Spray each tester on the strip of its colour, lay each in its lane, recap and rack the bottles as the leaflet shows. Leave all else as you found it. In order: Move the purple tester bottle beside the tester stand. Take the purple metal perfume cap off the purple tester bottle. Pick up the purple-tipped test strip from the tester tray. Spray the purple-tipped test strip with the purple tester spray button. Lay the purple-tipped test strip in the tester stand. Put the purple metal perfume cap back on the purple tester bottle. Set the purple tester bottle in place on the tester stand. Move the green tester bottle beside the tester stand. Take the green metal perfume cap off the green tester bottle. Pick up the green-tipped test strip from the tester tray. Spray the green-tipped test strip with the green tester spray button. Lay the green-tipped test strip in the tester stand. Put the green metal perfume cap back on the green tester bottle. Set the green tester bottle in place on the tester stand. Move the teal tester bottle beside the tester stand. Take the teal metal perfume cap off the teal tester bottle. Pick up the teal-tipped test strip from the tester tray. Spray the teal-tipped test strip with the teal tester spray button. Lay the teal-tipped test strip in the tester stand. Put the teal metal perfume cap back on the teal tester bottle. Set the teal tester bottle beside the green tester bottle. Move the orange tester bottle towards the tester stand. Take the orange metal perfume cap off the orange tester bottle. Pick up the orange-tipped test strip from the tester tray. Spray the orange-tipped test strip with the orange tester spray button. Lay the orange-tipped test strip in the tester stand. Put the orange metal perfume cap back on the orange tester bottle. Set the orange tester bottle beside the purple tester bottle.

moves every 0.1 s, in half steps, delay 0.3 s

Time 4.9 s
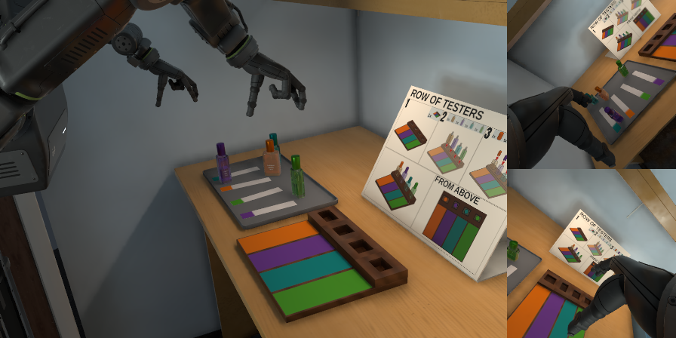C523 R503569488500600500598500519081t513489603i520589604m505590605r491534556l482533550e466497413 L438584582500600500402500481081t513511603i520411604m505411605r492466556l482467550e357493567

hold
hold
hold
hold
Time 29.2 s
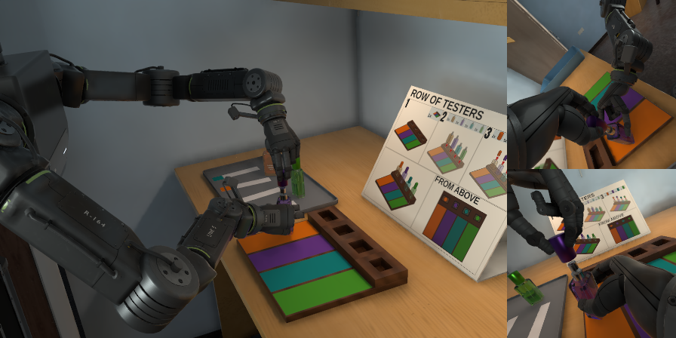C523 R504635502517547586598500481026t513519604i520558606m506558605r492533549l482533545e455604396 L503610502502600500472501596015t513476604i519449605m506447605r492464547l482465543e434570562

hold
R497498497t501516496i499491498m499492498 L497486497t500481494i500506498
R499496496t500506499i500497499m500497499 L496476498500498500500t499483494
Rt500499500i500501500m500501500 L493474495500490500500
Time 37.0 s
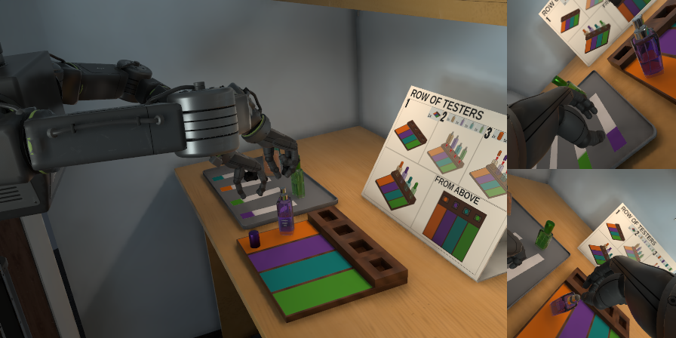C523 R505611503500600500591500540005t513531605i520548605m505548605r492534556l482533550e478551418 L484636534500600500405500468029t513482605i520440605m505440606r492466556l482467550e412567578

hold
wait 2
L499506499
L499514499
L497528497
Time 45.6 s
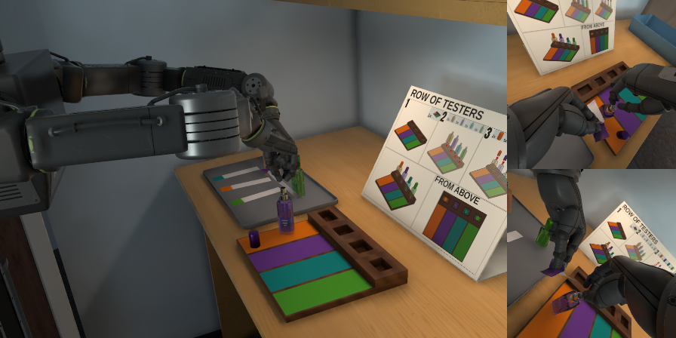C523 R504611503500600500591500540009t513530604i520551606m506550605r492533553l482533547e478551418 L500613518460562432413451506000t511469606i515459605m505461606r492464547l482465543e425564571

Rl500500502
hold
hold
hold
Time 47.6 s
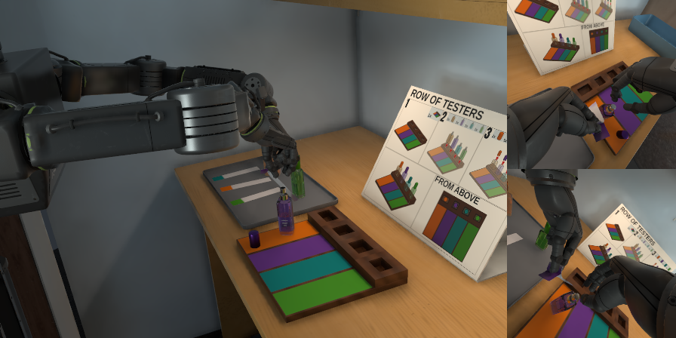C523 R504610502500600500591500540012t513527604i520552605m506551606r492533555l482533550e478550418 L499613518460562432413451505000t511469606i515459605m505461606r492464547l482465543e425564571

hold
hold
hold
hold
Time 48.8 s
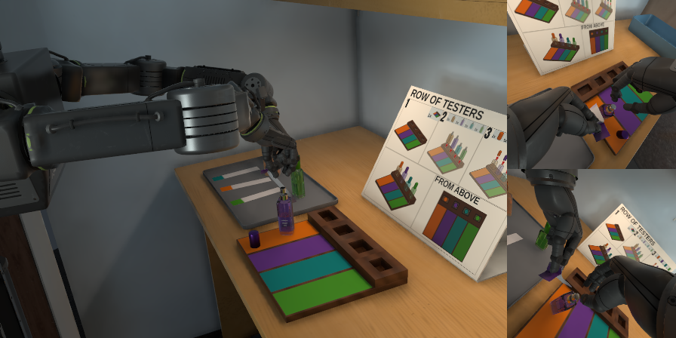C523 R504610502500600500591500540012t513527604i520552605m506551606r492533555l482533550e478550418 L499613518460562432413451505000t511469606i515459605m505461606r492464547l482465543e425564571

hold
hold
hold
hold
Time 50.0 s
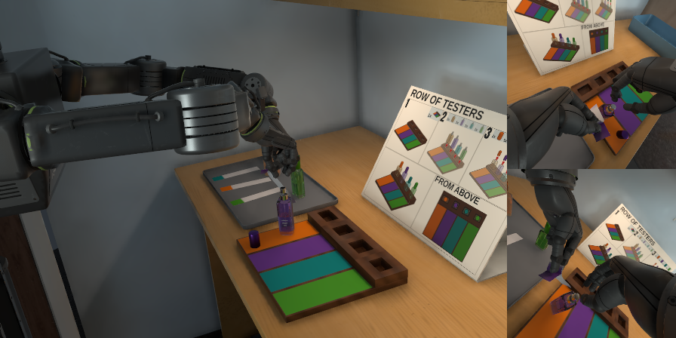C523 R504610502500600500591500540012t513527604i520552605m506551606r492533555l482533550e478550418 L499613518460562432413451505000t511469606i515459605m505461606r492464547l482465543e425564571

hold
hold
hold
hold
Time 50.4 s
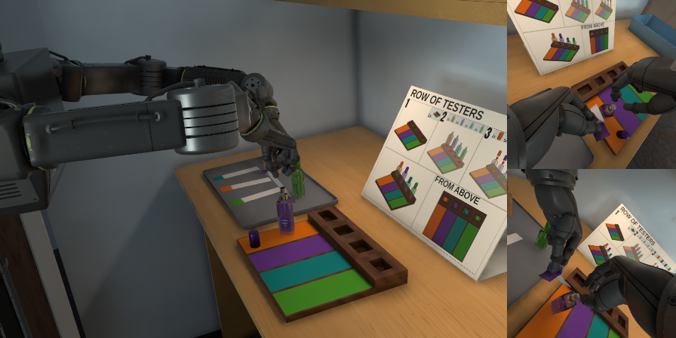C523 R504610502500600500591500540012t513527604i520552605m506551606r492533555l482533550e478550418 L499613518460562432413451505000t512469606i515459605m505461606r492464547l482465543e425564571

hold
hold
hold
hold
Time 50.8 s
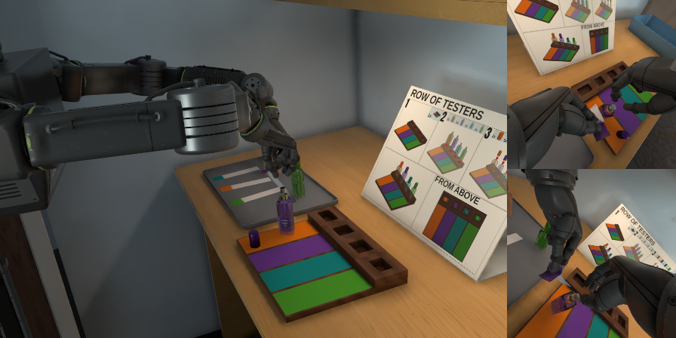C523 R504610502500600500591500540012t513527604i520552605m506551606r492533555l482533550e478550418 L499613518460562432413451505000t512469606i515459605m505461606r492464547l482465543e425564571

hold
hold
hold
hold
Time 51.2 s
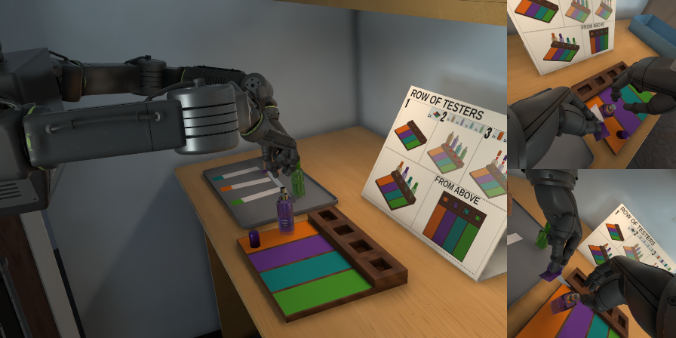C523 R504610502500600500591500540012t513527604i520552605m506551606r492533555l482533550e478550418 L499613518460562432413451505000t512469606i515459605m505461606r492464547l482465543e425564571

hold
hold
hold
hold
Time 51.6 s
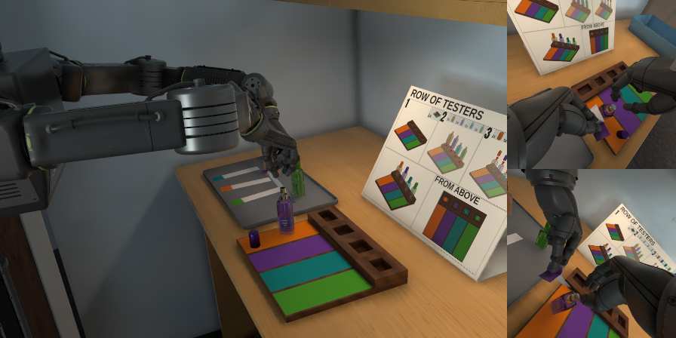C523 R504610502500600500591500540012t513527604i520552605m506551606r492533555l482533550e478550418 L499613518460562432413451505000t512469606i515459605m505461606r492464547l482465543e425564571

hold
hold
hold
hold
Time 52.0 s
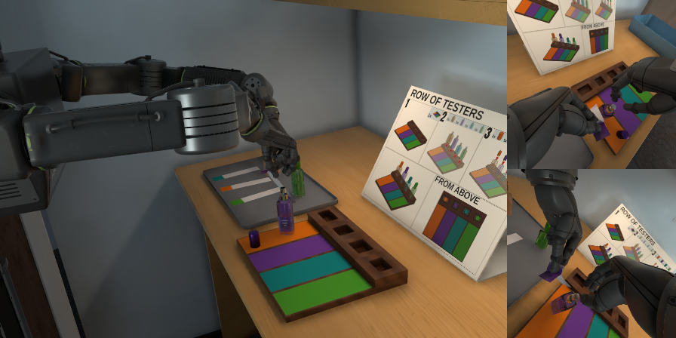C523 R504610502500600500591500540012t513527604i520552605m506551606r492533555l482533550e478550418 L499613518460562432413451505000t512469606i515459605m505461606r492464547l482465543e425564571

hold
hold
hold
hold
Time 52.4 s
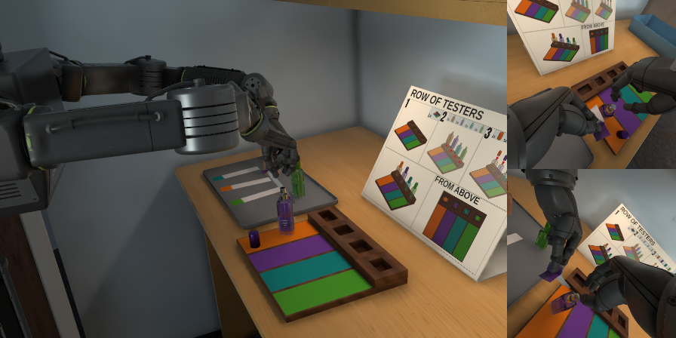C523 R504610502500600500591500540012t513527604i520552605m506551606r492533555l482533550e478550418 L499613518460562432413451505000t512469606i515459605m505461606r492464547l482465543e425564571

hold
hold
hold
hold
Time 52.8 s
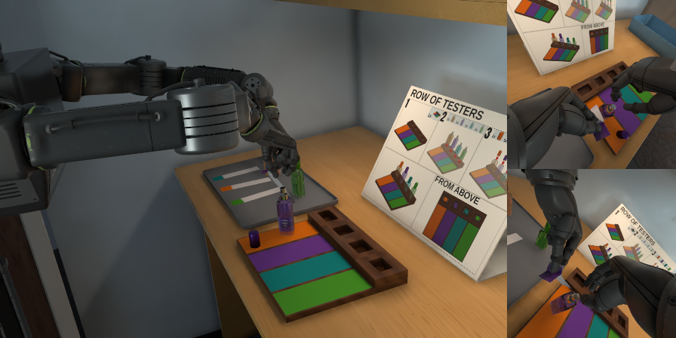C523 R504610502500600500591500540012t513527604i520552605m506551606r492533555l482533550e478550418 L499613518460562432413451505000t512469606i515459605m505461606r492464547l482465543e425564571

hold
hold
hold
hold
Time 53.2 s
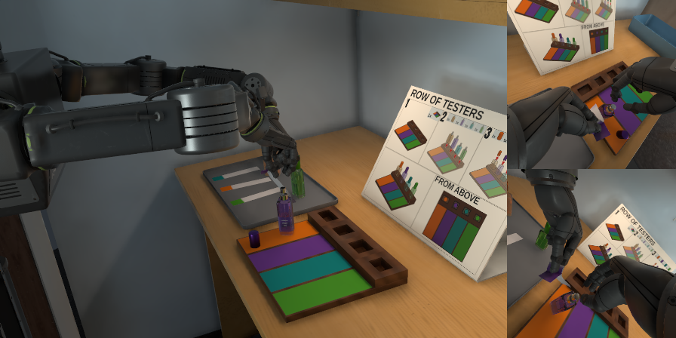C523 R504610502500600500591500540012t513527604i520552605m506551606r492533555l482533550e478550418 L499613518460562432413451505000t512469606i515459605m505461606r492464547l482465543e425564571

hold
hold
hold
hold
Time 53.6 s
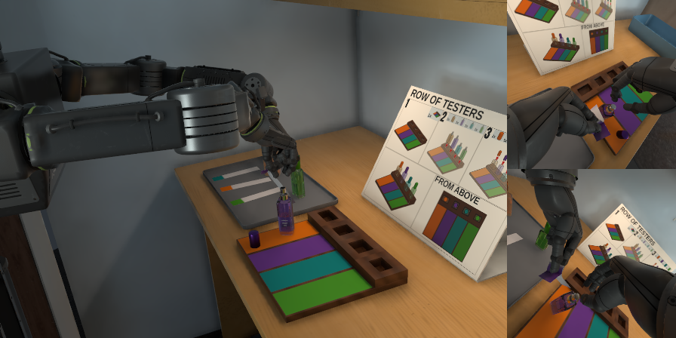C523 R504610502500600500591500540012t513527604i520552605m506551606r492533555l482533550e478550418 L499613518460562432413451505000t512469606i515459605m505461606r492464547l482465543e425564571

hold
hold
hold
hold
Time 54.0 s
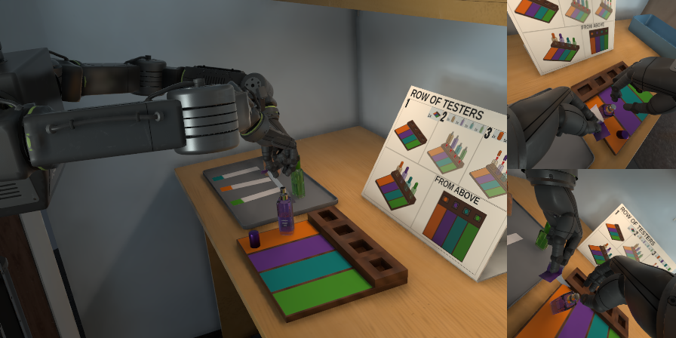C523 R504610502500600500591500540012t513527604i520552605m506551606r492533555l482533550e478550418 L499613518460562432413451505000t512469606i515459605m505461605r492464547l482465543e425564571

hold
hold
hold
hold
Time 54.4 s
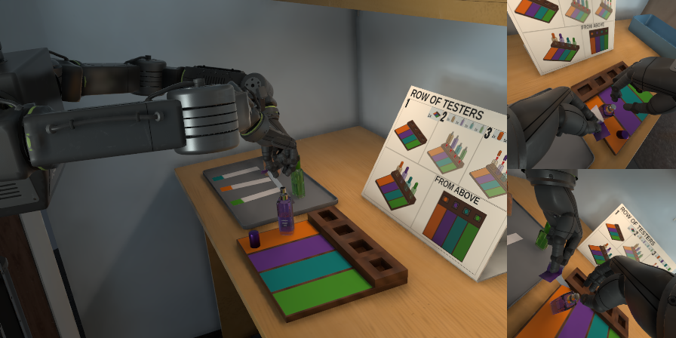C523 R504610502500600500591500540012t513527604i520552605m506551606r492533555l482533550e478550418 L499613518460562432413451505000t512469606i515459605m505461605r492464547l482465543e425564571

hold
hold
hold
hold
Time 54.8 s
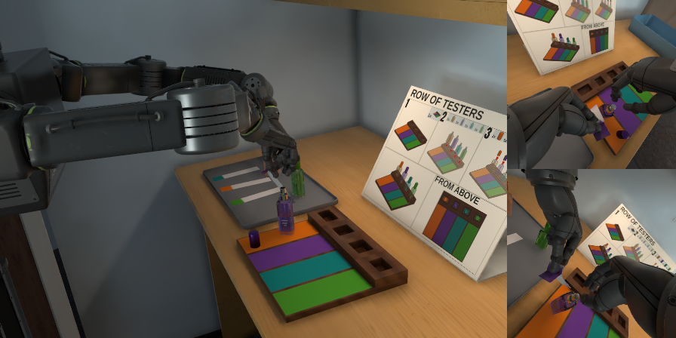C523 R504610502500600500591500540012t513527604i520552605m506551606r492533555l482533550e478550418 L499613518460562432413451505000t512469606i515459605m505461605r492464547l482465543e425564571

hold
hold
hold
hold
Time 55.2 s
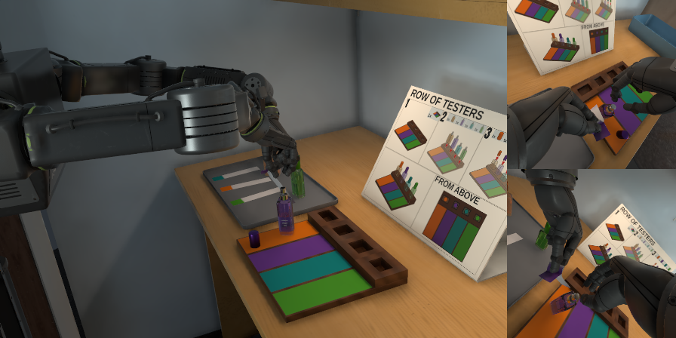C523 R504610502500600500591500540012t513527604i520552605m506551606r492533555l482533550e478551418 L499613518460562432413451505000t512469606i515459605m505461605r492464547l482465543e425564571

hold
hold
hold
hold
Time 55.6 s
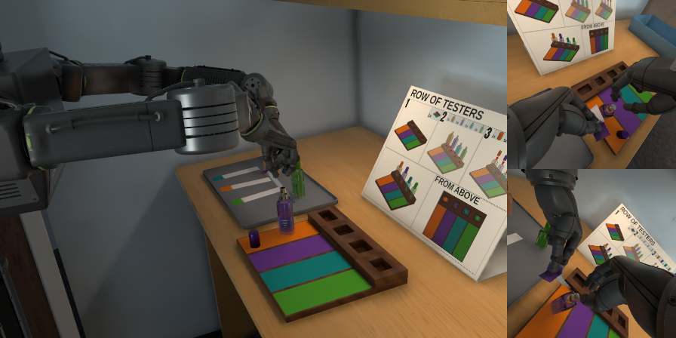C523 R504610502500600500591500540012t513527604i520552605m506551606r492533555l482533550e478550418 L499613518460562432413451505000t512469606i515459605m505461605r492464547l482465543e425564571

hold
hold
hold
hold
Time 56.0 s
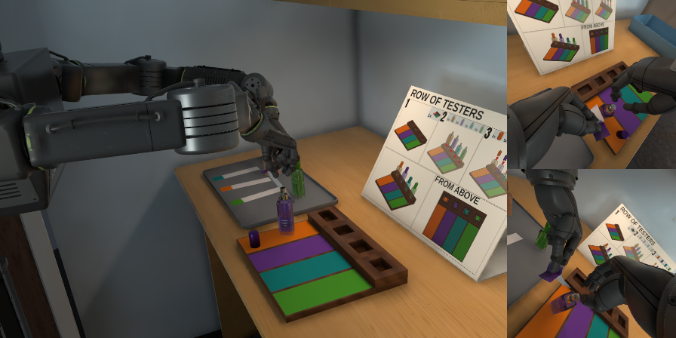C523 R504610502500600500591500540012t513527604i520552605m506551606r492533555l482533550e478550418 L499613518460562432413451505000t512469606i515459605m505461605r492464547l482465543e425564571

hold
hold
R502500487t500496500i500503500m500503500 L499490501t503474489m499510494
R505500473500498500500t500491500i500508500m500509500 L500480508t503475490i502511496m499509494
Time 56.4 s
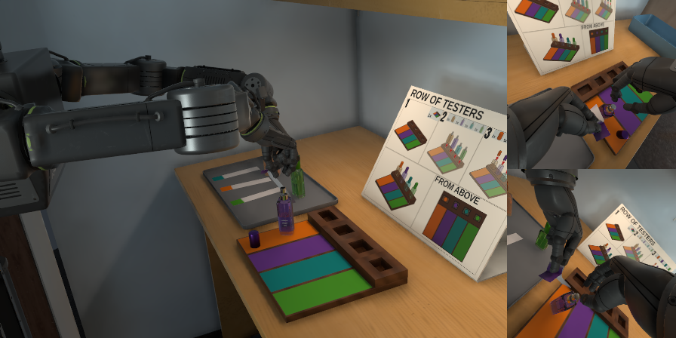C523 R504610502500600500591500540012t513527604i520552605m506551606r492533555l482533550e478550418 L499613518460562432413451505000t512469606i515459605m505461605r492464547l482465543e425564571

R513500450t500487500i500513500m500513500 L502462517t503476491i502510496m499509495
R520498427500496500500 L505444523t502477491
R528498401500496500500e502492408 L504424519t501478491i499510496m499508495
R533500382500496500500e497488394 L501414510503500500500
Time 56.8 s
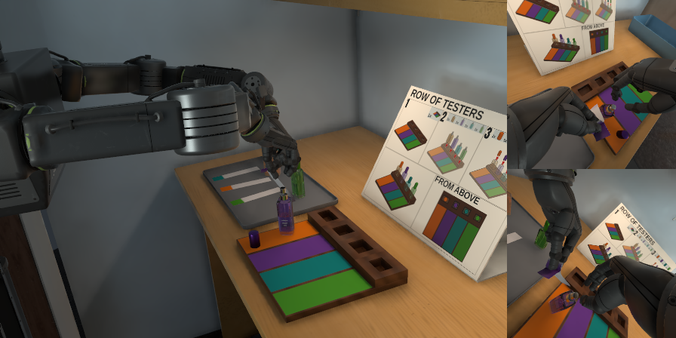C523 R505610500500600500591500541023t513522604i520557605m506557606r492533555l482533550e478551414 L500612520460562432413451505000t513468606i517459605m505462605r492464547l482465543e425563572

R536500374500496500500 L498422491512500495500
R536502371 L497440473520498489500t500479492i497509496
R536500371499496501500 L494462449530496486500
R538500370499496501500e470492394 L491480432536494483500t500480492
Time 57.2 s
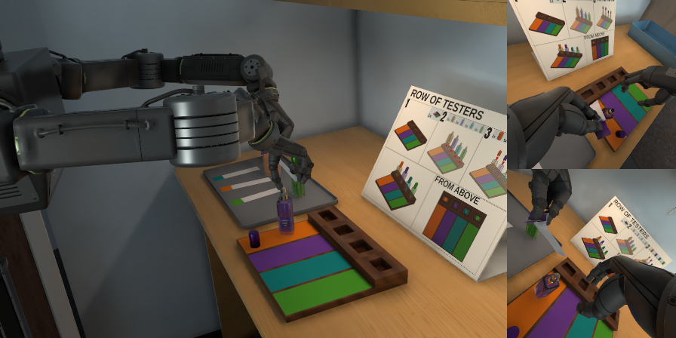C523 R510610484501600500590499543039t513514604i520565606m506565606r492533555l482533550e478549397 L500600523461563433413451505000t515468606i520459605m504463605r492464547l482465543e424558573

R538500370e466492401 L491490416539494480500
R536502371500496500500e461494408 L492494409540492479500
R538502373e458496413 L491494405540492479500
R536502377500496500500e455494425 L491494405540492479500
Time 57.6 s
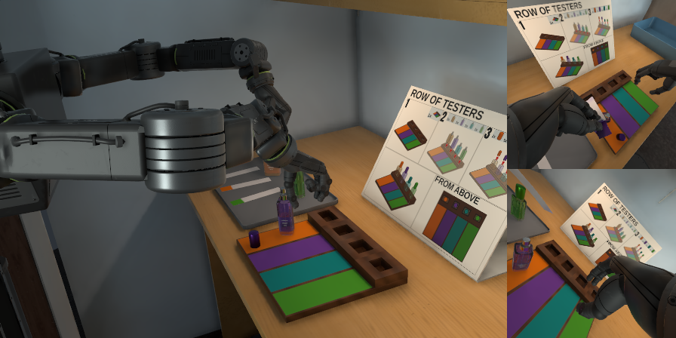C523 R517611462500600500589500545039t513514604i520566606m506565606r492533555l482533550e473548378 L500594515468577444409458494000t514467606i519458606m504463605r492464547l482465543e426552573

R531500389 L490494403540494479500e565456437
R526500410500496500500 L490496403542494478500e570444425
R517498438 L490496406542492478500m500506497e572424407
R510498464 L489498412540492479500e566416395
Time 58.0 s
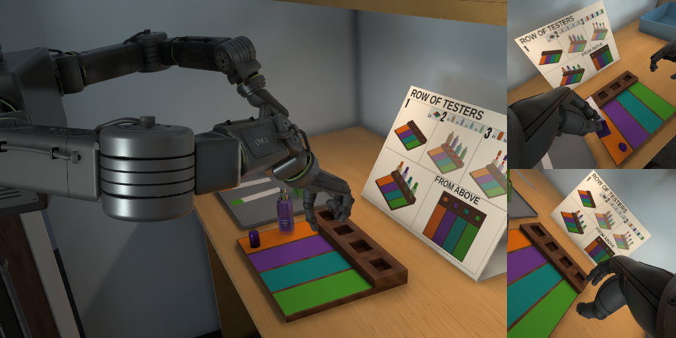C523 R523611441500600500588500547039t513514604i520566606m506565606r492533555l482533550e466547364 L499594500480591463406472482000t514468606i519458606m504463604r492464547l482465543e435546565

L490506427539494480500e557424390
R499498496 L492518444533494483500e545440396
L494546464525496488500e535462411
L496574481513498493500e527484432
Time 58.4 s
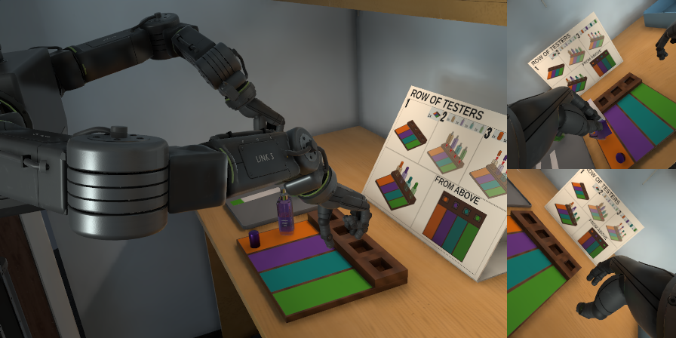C523 R527611430500600500587500548039t513514604i520566606m506565606r492533555l482533550e463547360 L498594484493599486404489473000t515468606i519458606m506463605r492464547l482465543e446533549

L497596494e523518454
L497606500501500499500
L497608503
L496604501
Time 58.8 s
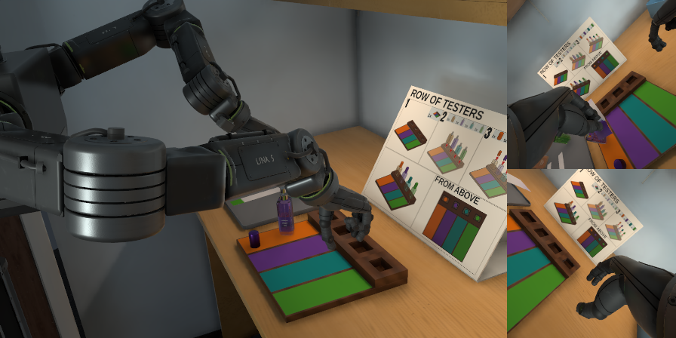C523 R527611430500600500588500548039t513514604i520566606m506565606r492533555l482533550e463547360 L498603478499600500405499470000t515468606i519458606m506463605r492464547l482465543e451529536

L496586501
L496564501
L497536503
hold
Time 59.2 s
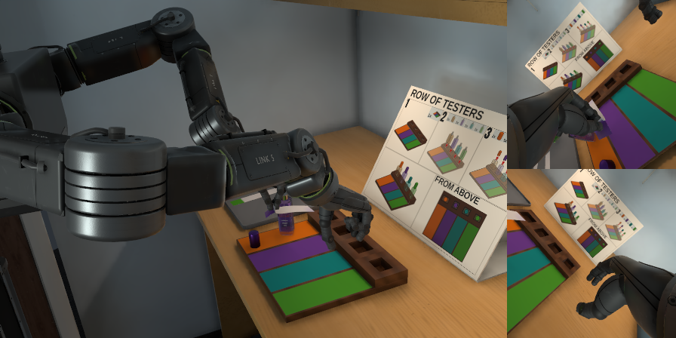C523 R527611430500600500588500548039t513514604i520566606m506565606r492533555l482533550e463547360 L498621478499600500405499470000t515468606i519458606m506463605r492464547l482465543e454540533

hold
hold
L497498500
hold
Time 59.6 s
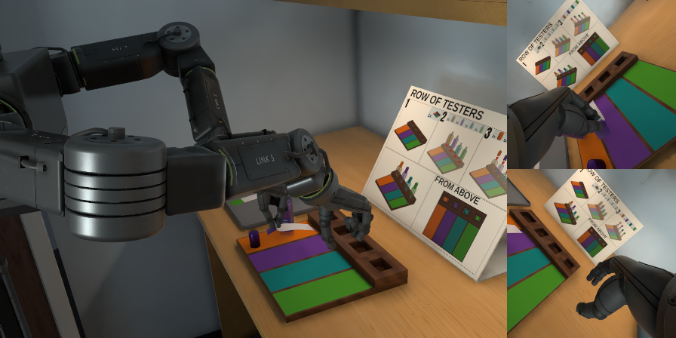C523 R527611430500600500588500548039t513514604i520566606m506565606r492533555l482533550e463547360 L498628478500600500405500470000t515468606i519458606m506463605r492464547l482465543e455544533

hold
hold
hold
R497498506 L497498506
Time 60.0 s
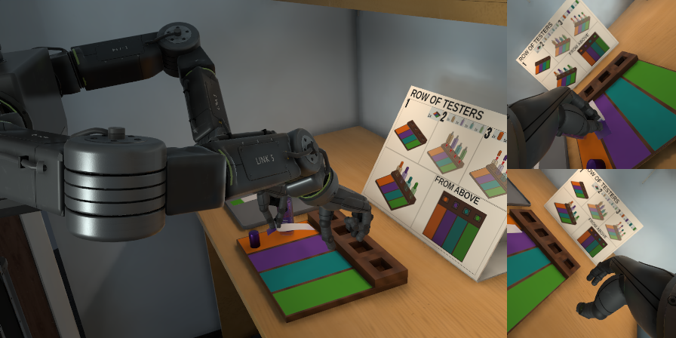C523 R527611430500600500588500548039t513514604i520566606m506565606r492533555l482533550e463547360 L498628478500600500405500470000t515468606i519458606m506463605r492464547l482465543e455544533

hold
hold
hold
hold
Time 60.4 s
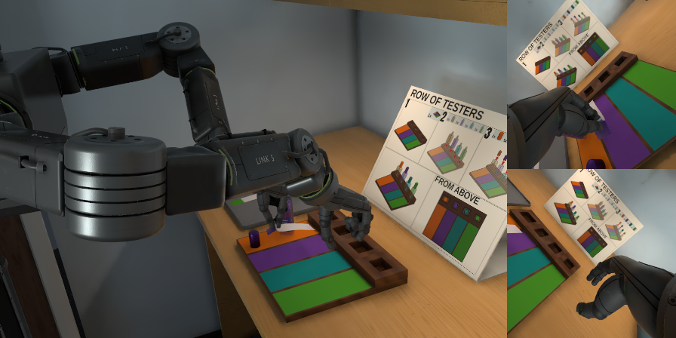C523 R527611430500600500588500548039t513514604i520566606m506565606r492533555l482533550e463547360 L498628478500600500405500470000t515468606i519458606m506463605r492464547l482465543e455544533

L494508500500502500500
L490520498500504500500
L482538495500508500500
L476550495500510500500e498548504
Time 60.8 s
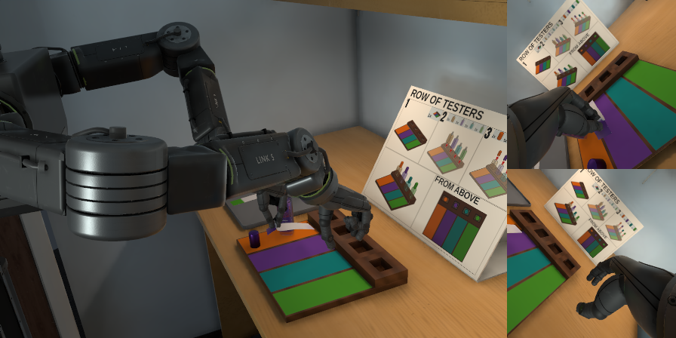C523 R527611430500600500588500548039t513514604i520566606m506565606r492533555l482533550e463547360 L498628479500600500405500470000t515468606i519458606m506463605r492464547l482465543e455544533

L476558495500510500500e495560510
L480558496500510500500e494562508
L492550500e493558507
L503540503e491552508
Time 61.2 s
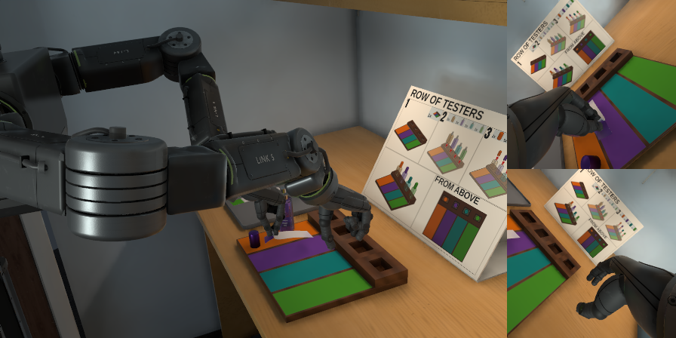C523 R527611430500600500588500548039t513514604i520566606m506565606r492533555l482533550e463547360 L495634478499600500403499474000t515468606i519458606m506463605r492464547l482465543e454551533

L507528505
L508520506m498506496
L503510503t499489496i500502499m499498499r500500501l500500501
L499504501t498506499i501488501m500484501r500501502l500501503
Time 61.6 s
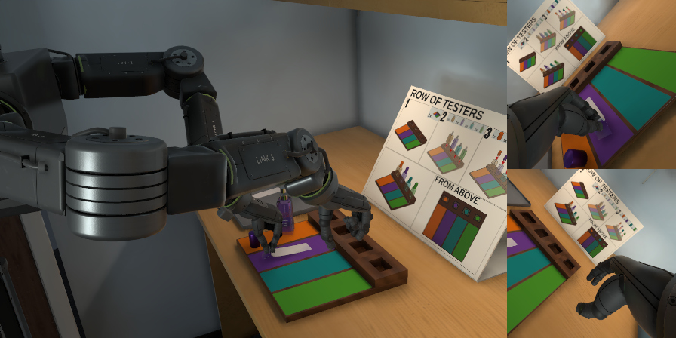C523 R527611430500600500588500548039t513514604i520566606m506565606r492533555l482533550e463547360 L494643477499600501402499478000t515468606i519458606m506463605r492464547l482465543e453560534

L493502501t497518499i501480500m500478501r500502507l501502506
L492500500t497521499i501478499m500478500r500501504l500501504
L492498500t499514500i500486499m499485500
L492498500i499494500r500500502l500500501
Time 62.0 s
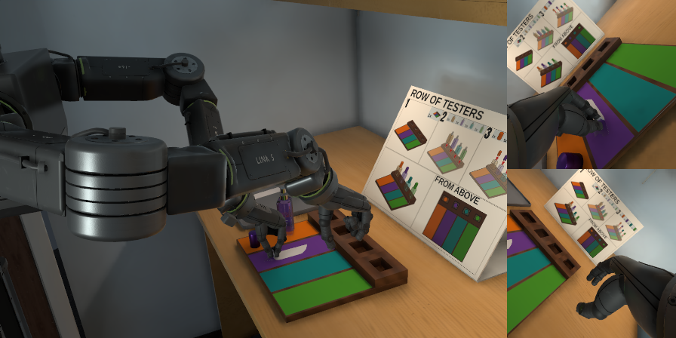C523 R527611430500600500588500548039t513514604i520566606m506565606r492533555l482533550e463547360 L495645478499600500402499478003t514469605i520452606m506454605r492464549l482466544e453561534

L492498500i499499500
L492498500l500500501
L492498500r500500501l500500501
L492498500
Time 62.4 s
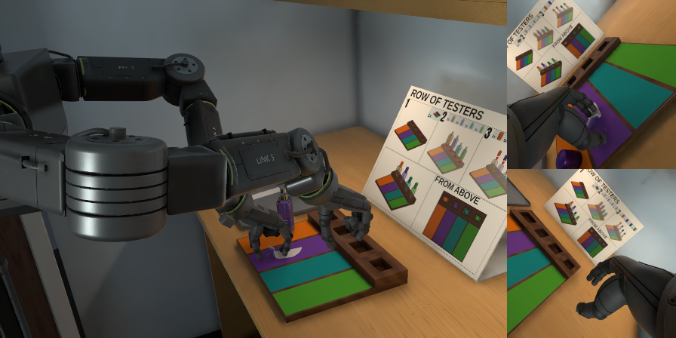C523 R527611430500600500588500548039t513514604i520566606m506565606r492533555l482533550e463547360 L494645478499600500402500478039t512486605i520434605m505435605r492465553l482467548e453561535

L492494500r500501501l501500501
L493486501
L496470501
L496454501
